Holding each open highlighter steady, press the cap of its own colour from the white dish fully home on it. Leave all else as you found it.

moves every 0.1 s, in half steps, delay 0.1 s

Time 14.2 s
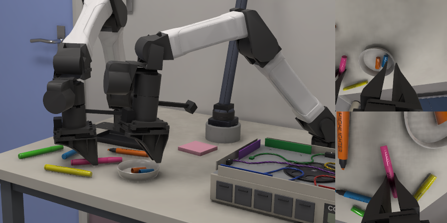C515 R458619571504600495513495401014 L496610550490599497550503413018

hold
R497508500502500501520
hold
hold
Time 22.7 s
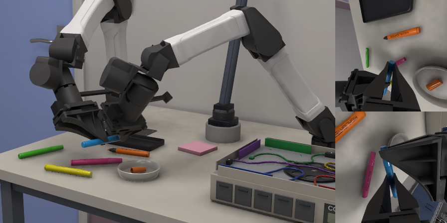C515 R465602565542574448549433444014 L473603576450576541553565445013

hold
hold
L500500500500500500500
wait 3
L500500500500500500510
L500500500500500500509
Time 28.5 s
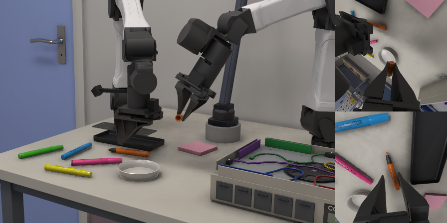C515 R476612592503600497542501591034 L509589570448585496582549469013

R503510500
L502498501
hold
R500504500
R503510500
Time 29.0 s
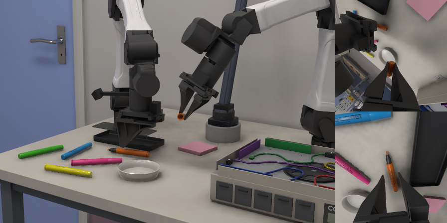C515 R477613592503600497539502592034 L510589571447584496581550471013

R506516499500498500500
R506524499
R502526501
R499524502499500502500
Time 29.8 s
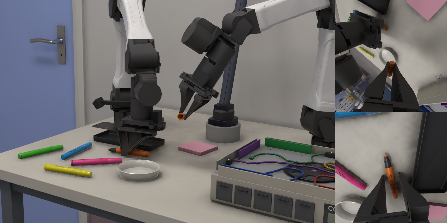C515 R478619592503600496538502592034 L510589571447584496581550471013

R500504500500500500473
hold
hold
hold
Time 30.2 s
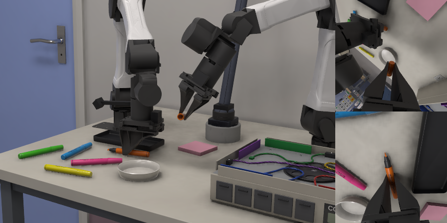C515 R478619592503600496538503592014 L510589571447584496581550471013

R500498500 L499498502
R499478494501508496500 L491502505
R500456484502518488500 L484506507500498500500
R502446468503534477500 L473514514498498499500
R505452463504548467500 L464520519
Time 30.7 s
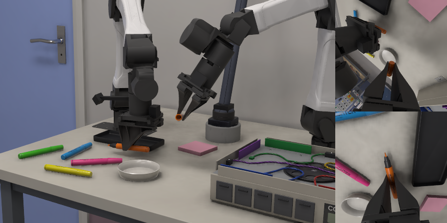C515 R478613589511599497549498587014 L508590572447585495582550471013

R504460460509556461500 L454522525498500499500
R503466458510558459500 L449522528498498499500
R503470456511558458500 L445524530497498500500
R504474457511556458500 L446526528496498499500
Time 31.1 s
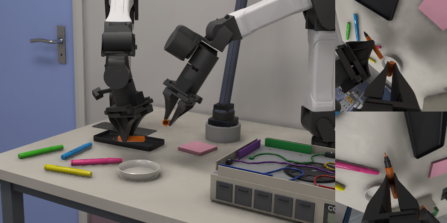C515 R478606580535593493575477562014 L499595578448585494583549472013

R504476454513556456500 L444526527
R504476454514554455500 L447526527497498500500
R500476456515552453500 L453524523497498500500
R498478455515550453500 L460520521
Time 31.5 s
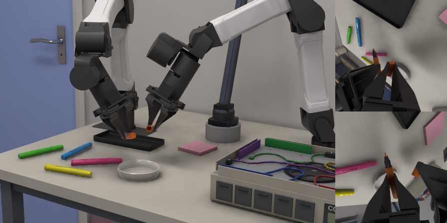C515 R479602572555582485581452534014 L490600582449585492583547471013

R498480455512548453500 L462516518
R502482460511542458500 L467512515497498500500
R502486473508530468500 L472508508
R501494486506520477500 L477506502
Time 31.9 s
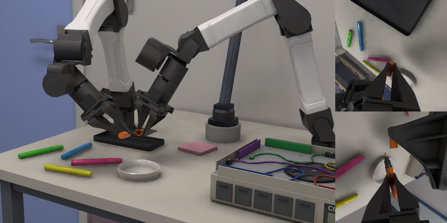C515 R479598564571564470568426504014 L483603585449585490584547471013

R501500496504512485500 L487504500
R501502498
hold
hold
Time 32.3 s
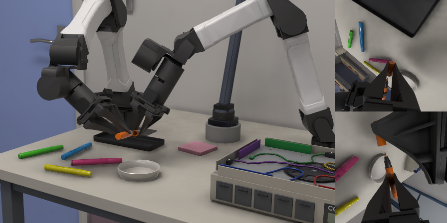C515 R479597563573560468563423499014 L482603586449585490584547471013

L495498496502496501500
L492494491502494501500
L490494487502494501500
L490494481
L495496483
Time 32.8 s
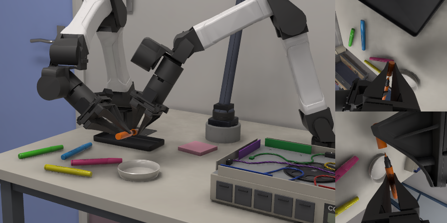C515 R479597563573560468563423499014 L481602584449585490584548474013

hold
hold
hold
L499500494501500498500
L499498489
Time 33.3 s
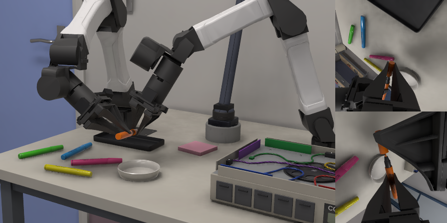C515 R479597563573560468563423499014 L480602582449585489584548475013

L497496485503500500500
R502502501 L497496482
R504504511505500497500 L491494470497496500500
R507504523514500496500 L484490453491492505500
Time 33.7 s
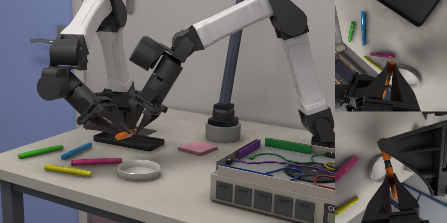C515 R479598563573560468563422499014 L480601579449585490584548476013

R514508543525498495500 L473478426483484512500
R519510565539500490500 L462466389475474518500
R531510595557498487500 L452446344463460527500
R541510627576496482500 L444422300451446535500
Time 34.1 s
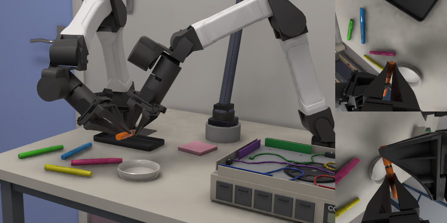C515 R480598565574560470563422498014 L479601576449585487585547475013

R551506655593496478500 L441402256440432542500
R558502679607496476500 L441386222432422548500
R559500680608496475500 L443382219431422547500
R558498679
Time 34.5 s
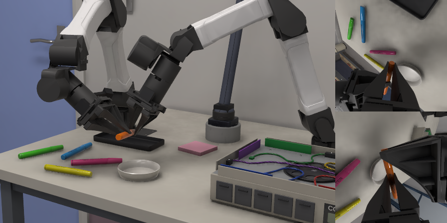C515 R480598566574561472562422496014 L479601574449585485585547476013

L443382221432422548500
R559500672603494478500 L444386230434424547500
R549504643585494481500 L448408269442436540500
R540506610564496485500 L453434320453452532500
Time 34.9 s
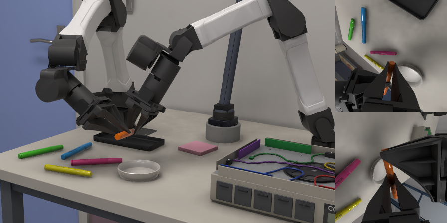C515 R480598566574560471562422496014 L479600575449585488585547476013

R527508574543496491500 L466456374468466523500
R516508541522498495500 L479474428483480515500
R506502512506498499500 L492490472493492505500
R499496486492498504500 L504500508504502498500
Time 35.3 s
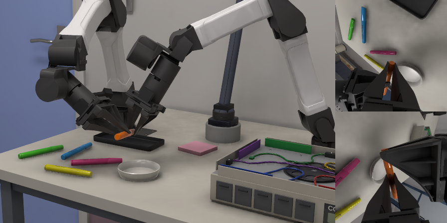C515 R479597564574559469562421497014 L479600576449585490584548475013

R493494474485500506500 L513506529508508494500
R490492468479500506500 L517510537512508492500
R495494481488498506500 L507506516507502495500
R499498494495498503500 L498500496500498500500
R498498499497498503500 L497500495498498499500
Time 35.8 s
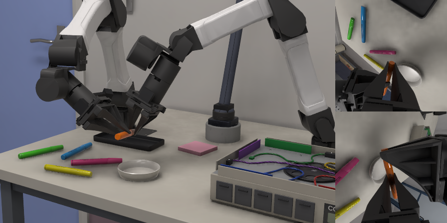C515 R479597564574559468562422498014 L479600576449585491584548475013

hold
L499500502500500500500
hold
L499502502
L500500500
hold
L500500500
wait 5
L501500498500500500510
L501500498500500500508
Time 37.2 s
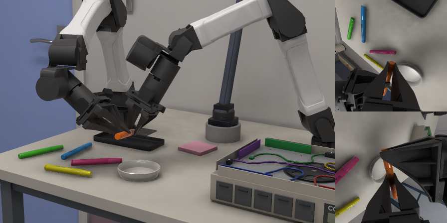C515 R479597564574560468563422498014 L479600576449586491585547475014

L500500500
R499504504496494507500 L511492493498502499500
R501510514493484518500 L525478482495506496500
R500514526489470532500 L537464455490514490500
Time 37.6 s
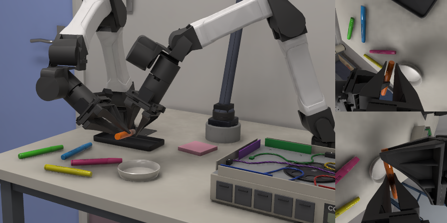C515 R479598564573560468564423500014 L479600576450586491585547475021

R499516536486460543500 L541456425484524482500
R497516542485454547500 L537454401484532479500
R496518543485450547500 L533458396486536476500
R497520544486448545500 L533470400489536476500
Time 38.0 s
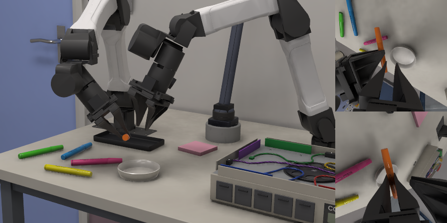C515 R479602571560578481579445527014 L488592560459591490583533456021

R496524546488446547500 L532476410492534475500
R496524546489444545500 L528484427495528481500
R495524545489444542500 L519488446499520486500
R496524546490444541500 L512494466501512493500
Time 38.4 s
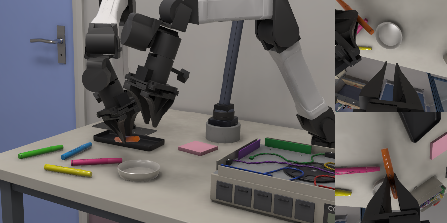C515 R479606579541591491577470556014 L493587545469595491576519438021

R498526547490444541500
R497530542490446538500
R497534536491450534500
R495538525494462526500
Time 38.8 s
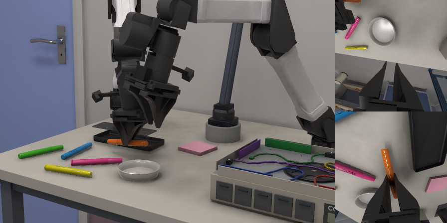C515 R478613589515599497552495585014 L494586541472596493574517434021

R496540515496474517500
R498530506 L500502500501500498500
R499516502
R500506500499498502500
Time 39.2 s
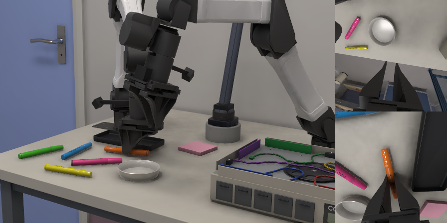C515 R478619591505600496539502592014 L494586541472596493574516434021

R500506500
R500506500500498500520
hold
hold
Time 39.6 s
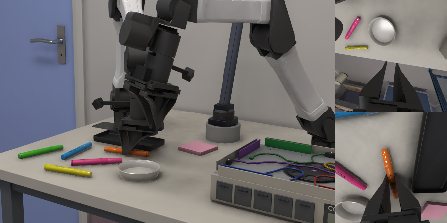C515 R478619592505600496538502592034 L494586541472596493574517434021

hold
hold
R501490498
R501464498
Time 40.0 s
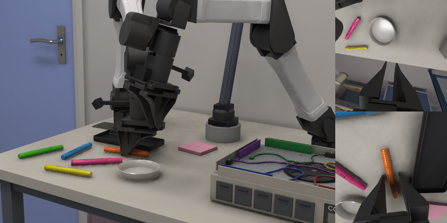C515 R478619591505600496538502592034 L494586541472596493574517434021

R500436497
R501414496498500499500
R501418498
R500438500500500500500
